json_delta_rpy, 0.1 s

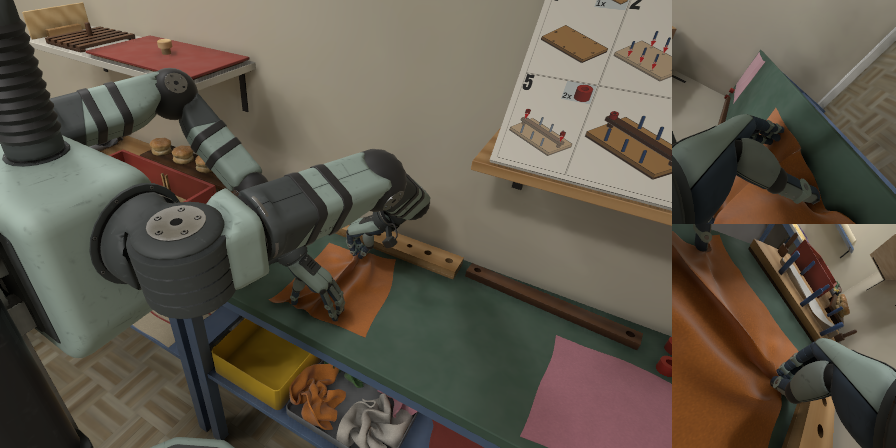R 573 -150 13, 1 1 -100, -11 99 1, 0, tips 13 37 102, 14 47 106, 4 45 104, -11 40 102. L 375 -162 12, 0 -2 -100, -14 99 -2, 81, tips 13 7 104, 18 -89 104, 3 -85 106, -11 -90 103. Base. Camera -155 -554 694, 68 44 -58, 55 -83 2

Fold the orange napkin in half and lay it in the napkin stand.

{"left": {"position": {"x": 0.3, "y": 0.1, "z": 1.3}, "rotation": {"roll": 0.2, "pitch": 0.0, "yaw": -0.4}, "grip": 0.97, "middle": {"middle_x": 0.5, "middle_y": -1.5, "middle_z": -0.3}}}
